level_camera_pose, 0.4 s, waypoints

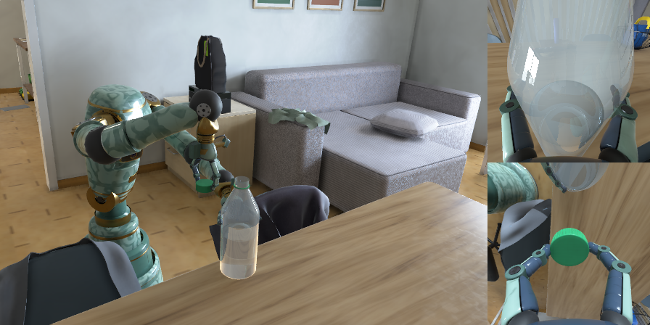R -68 389 850, 0 100 1, 75 1 -66, 34, tips 0 -22 96, 0 23 97. L 11 515 915, 29 16 -94, -96 0 -29, 83, tips 0 50 96, 0 -50 96. Camera 656, 2 37 93, 100 -4 0
R483597463500600501575501434034t500500500i500500500 L503629479529516406404500471083t500500500i500500500

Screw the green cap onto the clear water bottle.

R498592472500600501590500456019t500510498i500485496 L503629479529516406404500471075t500492503i500515504
